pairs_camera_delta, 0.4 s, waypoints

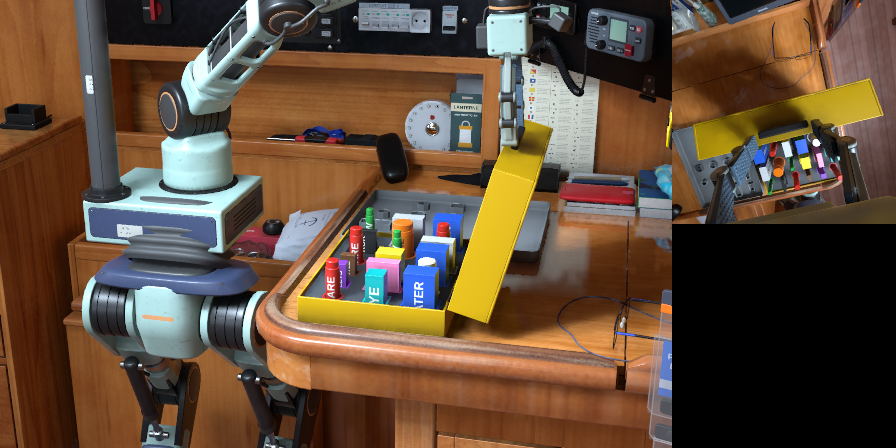R 281 -154 1643, 8 94 32, -26 33 -91, 92. Base. Camera 720, -1 -94 -34

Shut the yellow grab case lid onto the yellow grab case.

position x=+0 y=-1 z=+0 grip=-18 | base forward=+0 left=+0 turn_left=+0.0
